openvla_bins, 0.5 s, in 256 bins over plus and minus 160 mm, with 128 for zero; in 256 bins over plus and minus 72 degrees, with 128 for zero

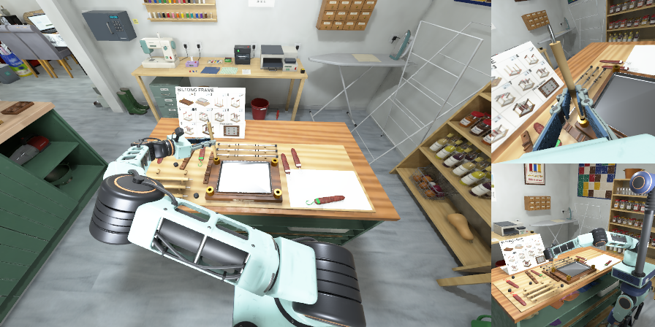R -165 -103 766, 68 -22 70, 68 56 -48, 14. Base. Camera 716, 0 -65 -76

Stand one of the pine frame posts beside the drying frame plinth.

128 135 135 128 128 128 0 128 128 128
